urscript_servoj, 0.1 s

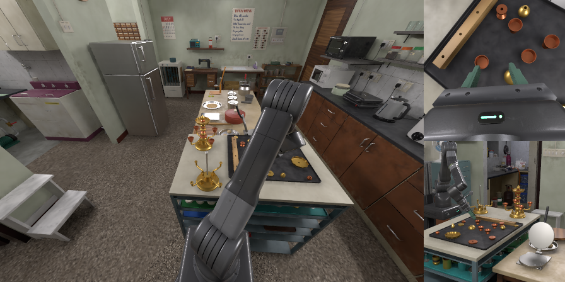R joints 35 48 74 43 57 81, 576 -264 79, 44 39 -81, 66 -76 -1, 65. Torso joints 505. Base. Camera -82 5 679, 79 6 -61, 7 -100 0
servoj([0.6087, 0.8345, 1.2905, 0.7424, 0.9948, 1.4087])
rq_move(105)
set_torso([0.505])
set_base([0.000, 0.000, 0.0000])

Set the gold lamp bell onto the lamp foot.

servoj([0.6956, 0.9106, 1.1852, 0.8125, 1.0757, 1.3255])
set_base([0.000, 0.000, 0.0004])
